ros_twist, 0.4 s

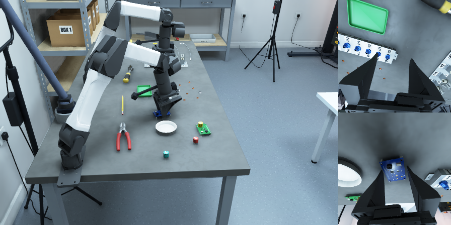R 397 -21 15, 23 6 -97, -23 97 1, 55. L 397 294 112, -7 -2 -100, -5 100 -1, 75. Camera 282 -1070 667, 12 84 -53, 99 -13 1

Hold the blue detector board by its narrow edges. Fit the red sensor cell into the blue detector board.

right_twist: {linear: {x: 0.003, y: 0.001, z: 0.000}, angular: {x: 0.00, y: -0.02, z: 0.00}}
right_gripper: {position: 0.063}
left_twist: {linear: {x: 0.000, y: 0.000, z: 0.000}, angular: {x: 0.00, y: 0.00, z: 0.00}}
left_gripper: {position: 0.061}
